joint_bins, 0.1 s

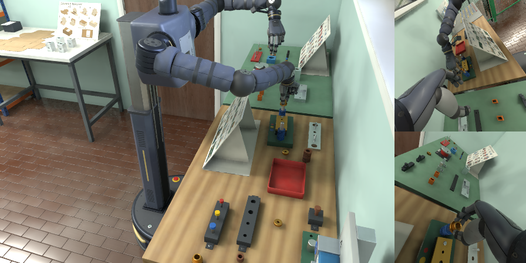R joints 76 -2 -95 66 88 -44 -15, 521 188 927, 0 0 -100, 18 98 0, 16, tips 15 29 124, 25 60 126, 6 60 126, -10 43 56, -22 42 51. L joints 103 90 -98 103 123 -75 -60, 418 400 1093, 0 0 -100, -33 94 0, 57, tips 15 -11 124, 24 -82 125, 6 -83 126, -10 -40 66, -21 -40 59. Torso joints 759. Base. Camera 582 -1195 1672, -28 78 -56, 95 32 -4

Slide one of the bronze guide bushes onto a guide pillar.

128 128 128 128 128 128 128 4 128 128 128 128 128 128 128 128 128 128 128 128 128 128 128 128 128 128 128 128 128 128 150 128 128 128 128 128 128 128 128 128 128 128 128 128 128 128 128 128 128 128
